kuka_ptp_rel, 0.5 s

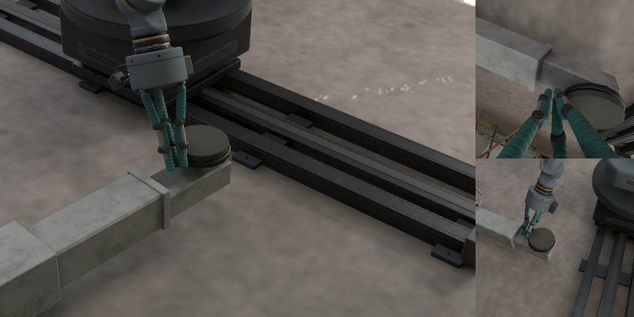R joints 46 -114 66 86 -106 1 27, 380 409 151, 19 44 -87, -49 -73 -48, 12. Torso joints 133. Camera 1227 1188 971, -65 -49 -57, -63 78 5

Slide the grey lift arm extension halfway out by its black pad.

PTP_REL {A1 -1.35, A2 2.30, A3 -0.94, A4 0.82, A5 0.12, A6 -0.74, A7 -0.36}
